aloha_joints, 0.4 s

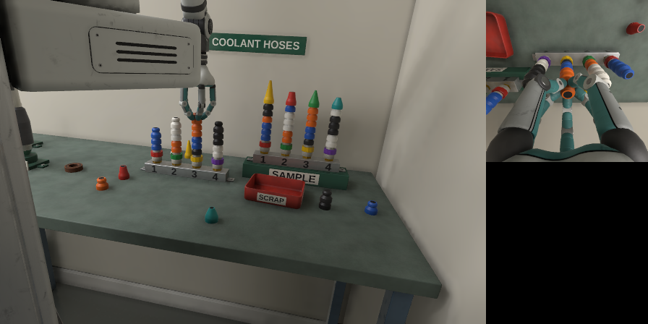R joints -36 36 112 1 31 -33, 454 294 1064, 1 1 -100, 35 94 1, 18, tips 0 -14 146, 16 -5 147, 11 15 146, -10 15 146, -16 -5 146. Torso joints 911. Base. Camera -85 -428 1231, 68 65 -33, 70 -71 6
[-0.637, 0.633, 1.953, 0.009, 0.542, -0.581, 0.11, 0.000, -0.014, 0.146, 0.016, -0.005, 0.147, 0.011, 0.015, 0.146, -0.010, 0.015, 0.146, -0.016, -0.005, 0.146, 0.911, 0.000, 0.000, 0.000]

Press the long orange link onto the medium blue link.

[-0.638, 0.629, 1.955, -0.002, 0.553, -0.574, 0.14, 0.000, 0.007, 0.130, -0.017, 0.006, 0.119, -0.009, -0.013, 0.119, 0.009, -0.012, 0.120, 0.016, 0.005, 0.119, 0.911, 0.000, 0.000, 0.000]
